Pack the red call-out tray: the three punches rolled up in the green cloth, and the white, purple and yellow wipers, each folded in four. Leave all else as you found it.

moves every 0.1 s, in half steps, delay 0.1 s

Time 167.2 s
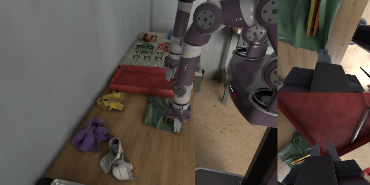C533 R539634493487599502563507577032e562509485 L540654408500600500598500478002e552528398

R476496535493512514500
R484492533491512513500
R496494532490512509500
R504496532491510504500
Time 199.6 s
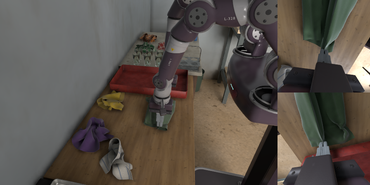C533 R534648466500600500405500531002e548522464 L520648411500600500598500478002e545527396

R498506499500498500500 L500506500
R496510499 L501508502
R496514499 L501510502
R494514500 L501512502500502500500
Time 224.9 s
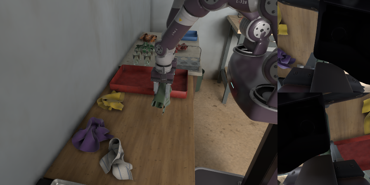C533 R530622462501600500403500526041e558502459 L522623433500600500597500474041e556513401

R500488539 L506488540502498499500
R503492543500498500500 L507492544500498500500
R503494545 L508494546500498500500
R505496544501498502500 L510494545502498499500
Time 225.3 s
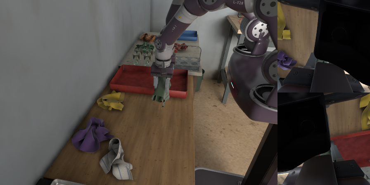C533 R530621470500600500403500523041e560500465 L523622440500600500597500476041e556514405

R505496544 L509494543502498499500
R504494540 L508494539502498499500
R505494534502500499500 L509494535502498499500
R504496524 L507496525
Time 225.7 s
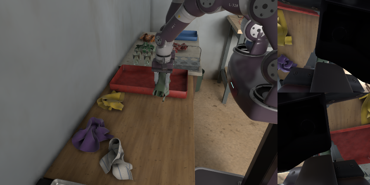C533 R531620481500600500402500522041e562501471 L524621451500600500598500478041e557517410

R502496514501500502500 L504496515
R500496506
hold
L503496497
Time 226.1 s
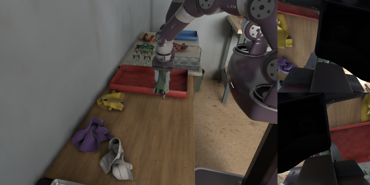C533 R531620484500600500402500521041e562501473 L525621454500600500598500479041e558518412

hold
R501498498
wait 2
B500499500
B500498500
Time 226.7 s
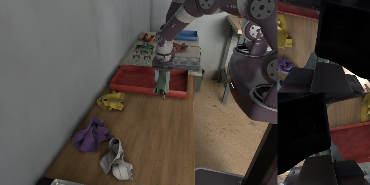C533 R531620484500600500402500521041e562501473 L525621454500600500598500479041e558518412

B500497500
B500496500
B500495500
B500494500
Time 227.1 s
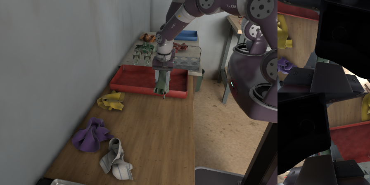C533 R532620485500600500402500521041e562501475 L525621456500600500598500479041e558518413

B500493500
B500492500
B500492500
B500492500
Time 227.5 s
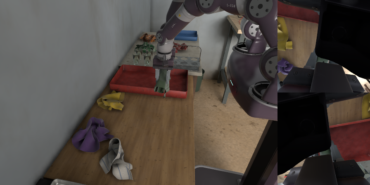C533 R533620488500600500402500521041e563501477 L526621459500600500598500479041e559518416

B500491500
B500490500
B500490500
B500489500
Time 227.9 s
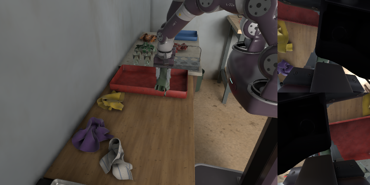C533 R534620492500600500402500521041e564501481 L527621462500600500598500479041e560518420

B500489500
B500489500
B500489500
B500489500
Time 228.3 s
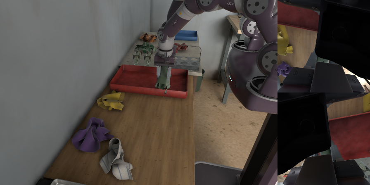C533 R535620497500600500402500521041e565501486 L528621467500600500598500479041e561518424

B500490500
B500490500
B500490500
B500490500
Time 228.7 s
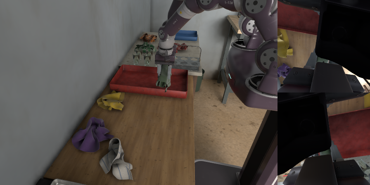C533 R536620500500600500402500521041e567501490 L529621471500600500598500479041e562518429

B500490500
B500491500
B500492500
B500492500
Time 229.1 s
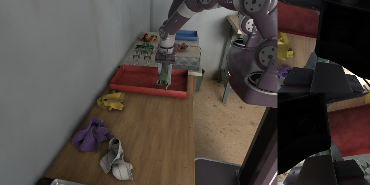C533 R537620505500600500402500521041e568501494 L530621475500600500598500479041e563518433

B500493500
B500494500
B500495500
B500496501
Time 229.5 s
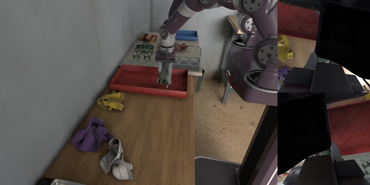C533 R538620508500600500402500521041e568501497 L531621478500600500598500479041e564518436

B500497500
B500497500
hold
hold
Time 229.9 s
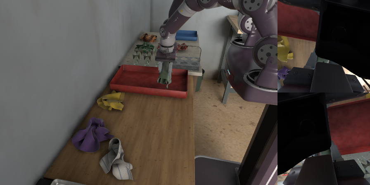C533 R538620509500600500402500521041e569501498 L531621479500600500598500479041e564518437

B500499500
hold
B500498500
B500496500
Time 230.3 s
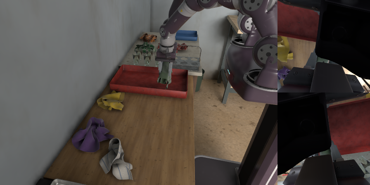C533 R538620509500600500402500521041e569501499 L531621480500600500598500479041e564518438

B500495500
B500495500
B500494500
B500493500
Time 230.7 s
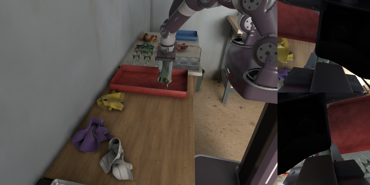C533 R539620511500600500402500521041e569501501 L532621482500600500598500479041e565518439

B500492500
B500491500
B500491500
B500490500
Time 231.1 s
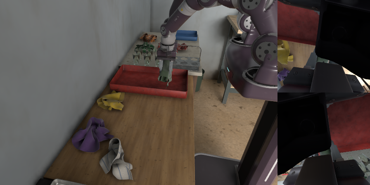C533 R539620515500600500402500521041e570501504 L533621485500600500598500479041e566518443

B500490500
B500490500
B500489500
B500489500
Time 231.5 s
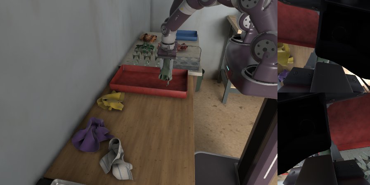C533 R541620519500600500402500521041e571501508 L534621489500600500598500479041e567518447

B500489500
B500489500
B500489500
B500490500
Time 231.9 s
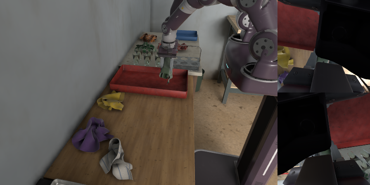C533 R542620524500600500402500521041e572501513 L535621494500600500598500479041e568518451

B500490500
B500490500
B500491500
B500492500
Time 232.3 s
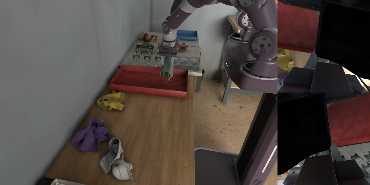C533 R543620528500600500402500521041e574501517 L536621498500600500598500479041e569518456

B500492500
B500493500
B500494500
B500495500
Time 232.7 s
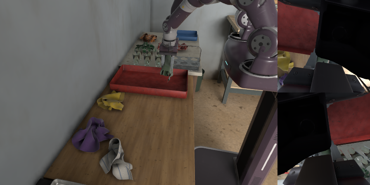C533 R544620531500600500402500521041e574501520 L537621501500600500598500479041e570518459

B500495500
B500496500
B500497500
hold
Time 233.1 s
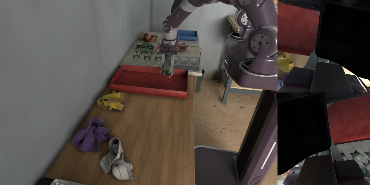C533 R544620532500600500402500521041e575501522 L538621503500600500598500479041e571518461

hold
hold
R497500497500500500500 L497502497
R489506499 L489508499500500500500
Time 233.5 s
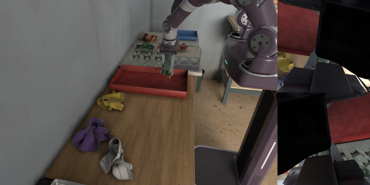C533 R544620533500600500402500521041e575501522 L538621503500600500598500479041e571518461

R479514499 L479514499
R471520499 L471520499
R465526499 L463526499
R461530500 L459532500
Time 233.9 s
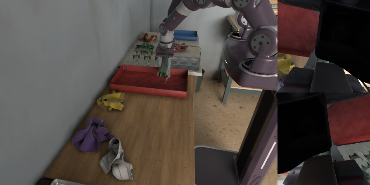C533 R540624533500600500402500521041e572505523 L533625503500600499598500479041e568522462

R461532500 L461532500
R465534499 L465532499
R477532498 L477532498
R487532497 L487532497
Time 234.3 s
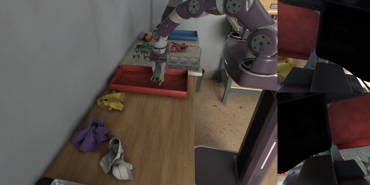C533 R531633533501600500402501521041e566514523 L524634504500600499598500479041e562532464

R501532496 L499532496
R511530493 L511530495
R521526492501500502500 L521526492
R527522491 L527520493
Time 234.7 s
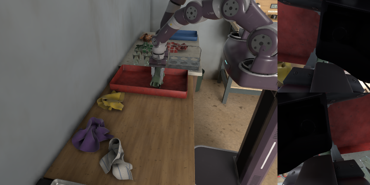C533 R531640533500600500402500521041e563520523 L524641503500600500598500479041e560538465

R533516491 L531516492
R537512490 L535512491
R539510490 L539510490
R538510488 L539510490
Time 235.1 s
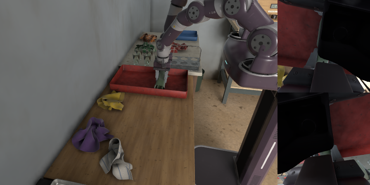C533 R538644531499600500402499521041e563522524 L531645502500600500598500478041e563538465

R536510488 L539512490
R539510490 L537510490
R537508490 L537508490
R537508490 L537508490
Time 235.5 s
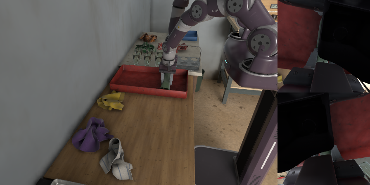C533 R545647530499600500402499521041e563522524 L539648500500600500598500479041e566537466

R537506490 L537506490
R536504488 L536504488
R536504488 L536504488
R535504491 L535504491
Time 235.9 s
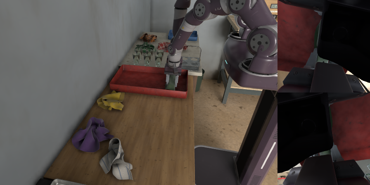C533 R552649528499600500402499521041e564523524 L545650498500600500598500479041e570535466

R529504492 L529504492
R523504494 L523506494
R513504495 L514506496
R503506497 L503506497
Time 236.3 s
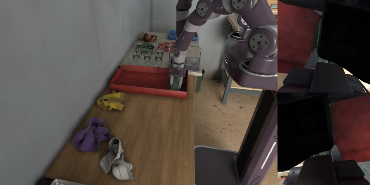C533 R558651527499600500402499521041e564524525 L552652497500600500598500478041e572535467

R496506499500500500500 L496504499
R492504500 L492502500
R494502500 L494502500
R496500499 L496500499
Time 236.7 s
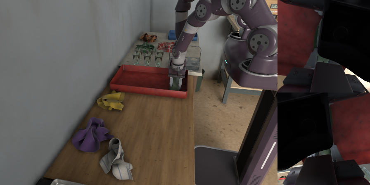C533 R557653527500600500402500521041e563526525 L551654497500600500598500479040e572536467

Re524502490
Re524502490
Re524502490
Re524502490
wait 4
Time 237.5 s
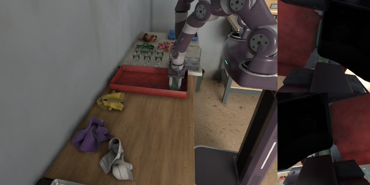C533 R557653527500600500402500521041e563526525 L550654497500600500598500479040e571537467

hold
hold
hold
hold
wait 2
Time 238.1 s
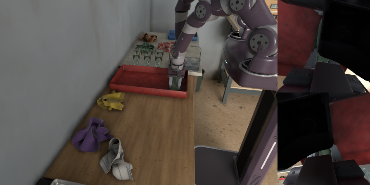C533 R557653527500600500402500521041e563526525 L550654497500600500598500479040e571537467

R505498497 L505498497
R507500496 L509500496
R509500496 L510500497
R509500496 L510500497
R501496498 L501496498
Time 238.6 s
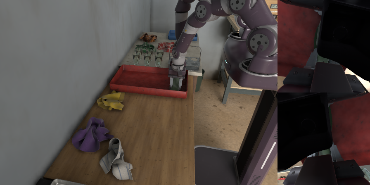C533 R558654527500600500402500521040e563527525 L551655497500600500598500479040e572537467

R499494498 L499494498
hold
hold
hold
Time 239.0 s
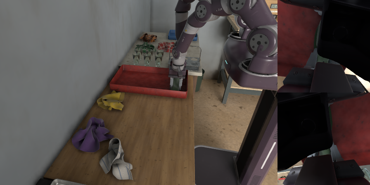C533 R558654527500600500402500521040e563526525 L552655497500600500598500479040e572537467

hold
hold
hold
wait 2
R503498497500500500514 L504498499500500500514
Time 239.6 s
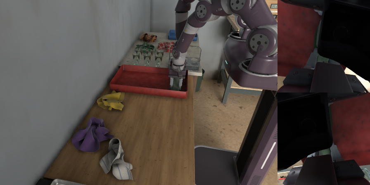C533 R558654527500600500402500521041e563526525 L552654497500600500598500479040e572537467

R503498497500500500507 L504498499500500500508
hold
hold
hold
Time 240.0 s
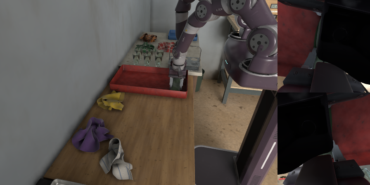C533 R559653526500600500402500521048e563526525 L552654497500600500598500479048e572537467

hold
R501498498502500499510 L501498498500500500510
hold
hold
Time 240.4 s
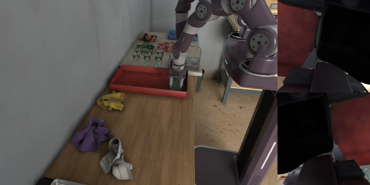C533 R558654526500600500402500521055e563526525 L552654497500600500598500479052e572537467

hold
hold
hold
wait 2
L501498496
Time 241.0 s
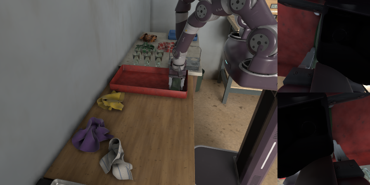C533 R558654526500600500402500521058e563526525 L552654497500600500598500479058e572537467

R501498498
hold
hold
R501490498 L502490499
R501482498 L502482499
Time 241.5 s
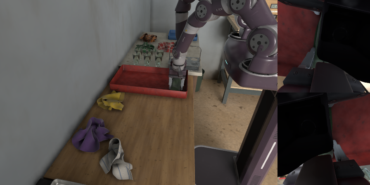C533 R559654526500600500402500521058e563526525 L552654497500600500598500479058e572537467

R501474498 L501474498
R501466498500500500503 L501468496500500500503
R499456498 L499458498
R499450498 L499450498
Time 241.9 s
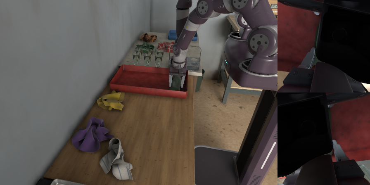C533 R559648526500600500402500521061e565521524 L552649497500600500598500479062e573532466

R498444499 L498442499
R496440499500500500500 L498438499
R498448501 L498448499
R500462500 L498464499
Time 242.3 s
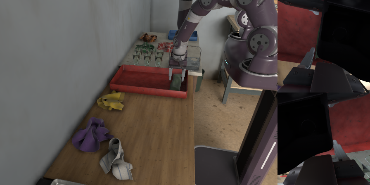C533 R558637526499600500402500521061e569510523 L551638497500600500598500479061e574523463

R499480498 L498480499
L501492498
hold
L502498499
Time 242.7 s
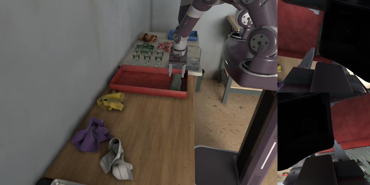C533 R557632526500600500402500521061e572506522 L551633497500600500598500479061e575520462

hold
B501507500
B501518500
B502531500
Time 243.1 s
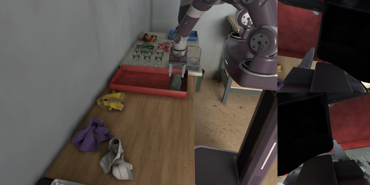C533 R557632526500600500402500521061e571506521 L551633497500600499598500479061e575520461

B503543500
B505552499
B505559499
B505562500
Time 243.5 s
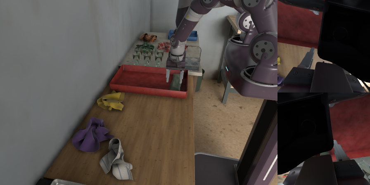C533 R550632506500600500402500521061e566506505 L544633477500600500598500479061e569520445

B505563500
B505561499
R502498501 B505557499
B504549500
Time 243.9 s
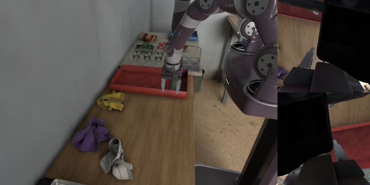C533 R543632484500600500402500521061e557506480 L536633455500600500598500479061e560520420

B503539500
B502527500
B501514500
hold
